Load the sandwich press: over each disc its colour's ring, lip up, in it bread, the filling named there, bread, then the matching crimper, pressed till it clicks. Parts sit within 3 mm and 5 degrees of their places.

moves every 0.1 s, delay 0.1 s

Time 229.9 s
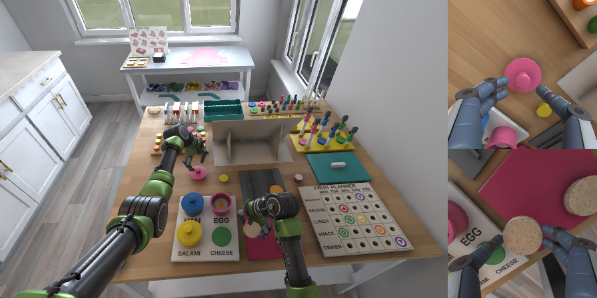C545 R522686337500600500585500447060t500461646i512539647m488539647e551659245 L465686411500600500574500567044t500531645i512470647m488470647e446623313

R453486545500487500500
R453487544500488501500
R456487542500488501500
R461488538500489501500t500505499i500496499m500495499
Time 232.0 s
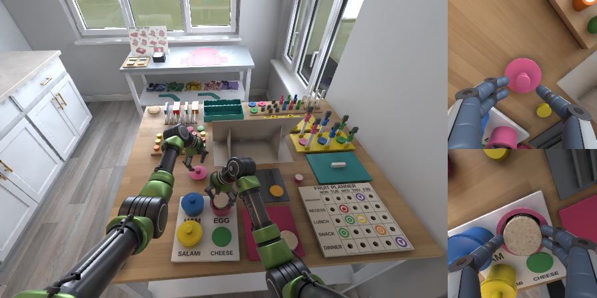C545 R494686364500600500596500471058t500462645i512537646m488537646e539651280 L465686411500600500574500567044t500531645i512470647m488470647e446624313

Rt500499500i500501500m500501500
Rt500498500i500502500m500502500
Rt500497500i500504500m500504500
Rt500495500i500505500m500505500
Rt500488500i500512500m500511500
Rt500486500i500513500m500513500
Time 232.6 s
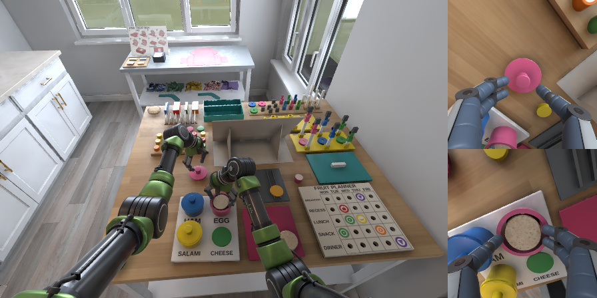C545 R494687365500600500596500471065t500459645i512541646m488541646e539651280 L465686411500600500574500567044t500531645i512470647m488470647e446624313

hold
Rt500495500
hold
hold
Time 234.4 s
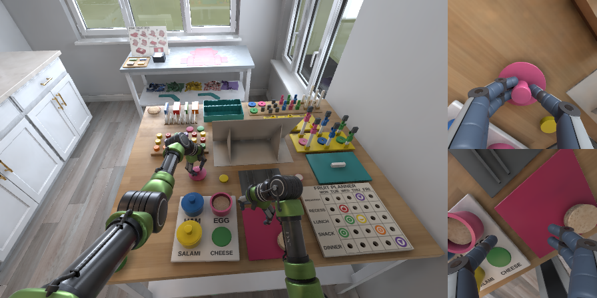C545 R528682345500600501587500450082t500450645i512549646m488549646e550658257 L464697411500600500574500567017t500518646i512485647m488482647e446621315

R550500470500509500500 Lt500485493i500511495m500512495
R549501470500509499500 Lt500481491i500514494m500516493
R546504473500509499500 Lt500487495i500508497m500512496
R540506476499508499500 Lt500488495i500509497m500513495
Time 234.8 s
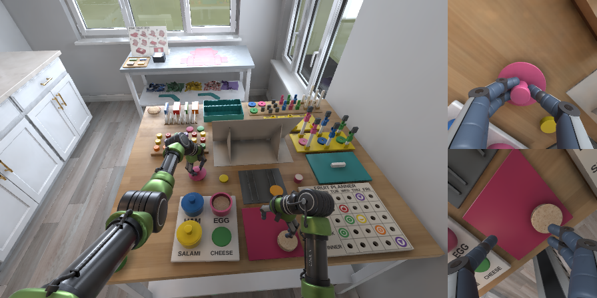C545 R547682334500600500580501440082t500450645i512549646m488549646e551659245 L464697411500600500574500567013t500515644i512487646m488483647e446621315

R528508482499505499500
R517508489500503499500
R508506495
hold
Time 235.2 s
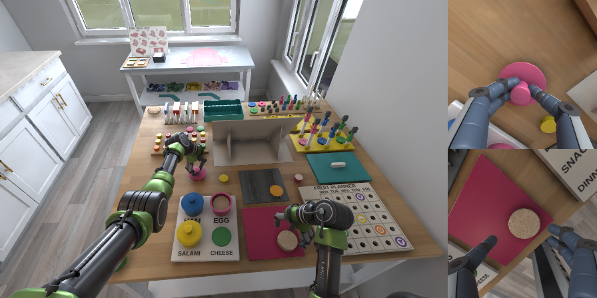C545 R557685328500600500576500435082t500450645i512549646m488549646e549659239 L464697411500600500574500567014t500516644i512487646m488483647e445620315

hold
hold
L500493499
L500485498
L502472496
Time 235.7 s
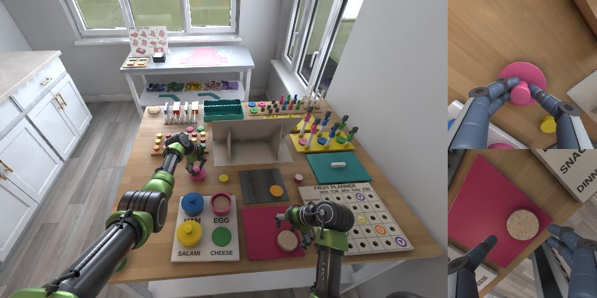C545 R557685328500600500576500435082t500450645i512549646m488549646e549659238 L464697411500600500574500567014t500516644i512487646m488483647e446621315

L505463491
L511459482
L518461472t500487495m500514495
L525470461t500485494i500510496m500516494
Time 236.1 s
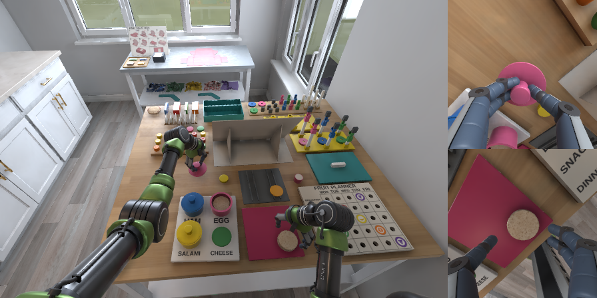C545 R557685328500600500576500435082t500450645i512549646m488549646e549659238 L466685408500600500574500568014t500516644i512487646m488483647e446627310

L529480455t500483492i500512495m500517493
L533490450499501500500t500482492i500513495m500518493
L534496448m500518492
L534499447498500501500
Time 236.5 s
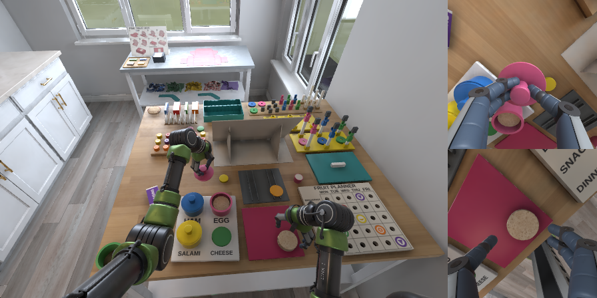C545 R557685328500600500576500435082t500450645i512549646m488549646e549659238 L476677394500600500574500567013t500515644i512487646m488483647e450638298

L534499448
L532499452
L529500457
L521500467t500485494i500510496m500516494
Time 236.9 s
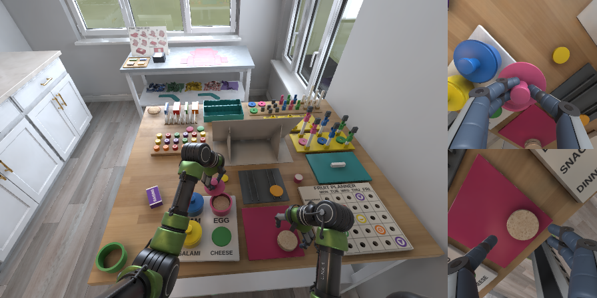C545 R557685328500600500576500435082t500450645i512549646m488549646e549659238 L488677375499600499574502567013t500515644i512487646m488483646e453647285

R499499499 L514500477t500489496i500507498m500513495
L507499488
L502499495499500500500i500508497
Lt500488495
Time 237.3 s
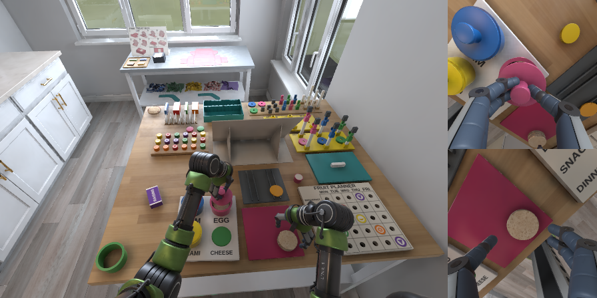C545 R557685329500600500576500435082t500450645i512549646m488549646e549659238 L495677366499600499574502567014t500516644i512487646m488483646e454650278

hold
hold
L499503499500500501500
L498507498500500502500
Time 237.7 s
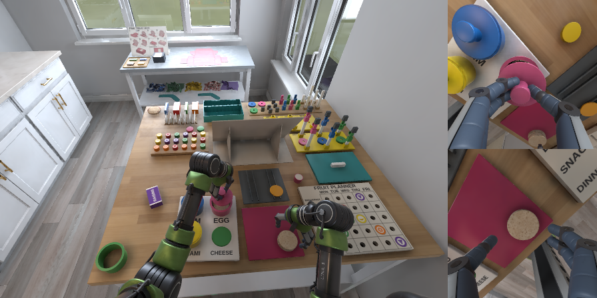C545 R557685328500600500576500435082t500450645i512549646m488549646e549659238 L495677366499600498574502567014t500516644i512487646m488483646e455650278

L497512497
L497515497500500502500
L498515497
L499513498
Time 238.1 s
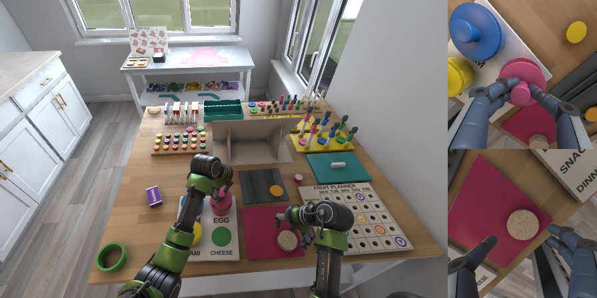C545 R557685328500600500576500435082t500450645i512549646m488549646e549659238 L494681365496600498574504567014t500516644i512487646m488483646e454650277

L500511499
L500509499
hold
L499502499
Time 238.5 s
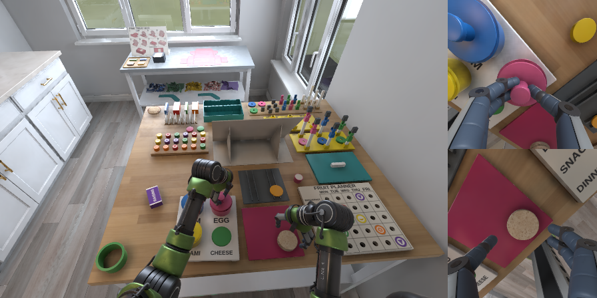C545 R557685328500600500576500435082t500450645i512549646m488549646e549659238 L494686365496600498574505567014t500516644i512487646m488483646e454651276

L499500499
hold
Lt500486494i500509496m500516493
L499501499t500488495i500507497m500514494
L499505499
L499509499i500508497m500515494
L499513499t500486494i500510496m500517493
